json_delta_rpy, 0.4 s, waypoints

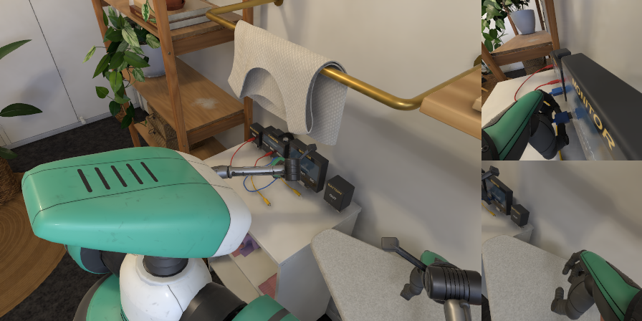R 431 -342 204, 0 15 -99, 100 0 0, 15, tips 17 25 106, 17 68 108, 7 43 74, -10 40 66, -21 39 59. L 704 156 33, 47 -6 -88, -19 -98 -3, 5, tips 15 -34 105, 18 -63 108, 7 -45 63, -10 -44 55, -22 -42 51. Base. Camera -75 -315 868, 56 51 -65, 66 -75 -2

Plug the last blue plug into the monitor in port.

{"right": {"position": {"x": 1.5, "y": -1.0, "z": -1.2}, "rotation": {"roll": 0.1, "pitch": 0.1, "yaw": 0.0}, "thumb": {"thumb_x": -0.1, "thumb_y": -0.2, "thumb_z": 0.0}, "index": {"index_x": -0.6, "index_y": -0.2, "index_z": -0.1}, "middle": {"middle_x": 0.0, "middle_y": 0.1, "middle_z": -0.7}, "ring": {"ring_x": -0.1, "ring_y": 0.0, "ring_z": -0.4}, "little": {"little_x": 0.6, "little_y": 0.0, "little_z": 0.2}}, "left": {"position": {"x": 4.9, "y": -3.8, "z": 3.7}, "rotation": {"roll": -1.6, "pitch": -0.3, "yaw": -0.5}, "grip": 0.00, "thumb": {"thumb_x": 7.1, "thumb_y": -26.0, "thumb_z": -17.5}, "index": {"index_x": 7.4, "index_y": 29.3, "index_z": -21.8}, "middle": {"middle_x": 0.0, "middle_y": 0.0, "middle_z": -0.6}, "ring": {"ring_x": -0.1, "ring_y": -0.1, "ring_z": -0.4}, "little": {"little_x": 0.5, "little_y": 0.0, "little_z": 0.3}}, "base": {"forward": 0.2, "left": -0.1, "turn_left": 0.0}}
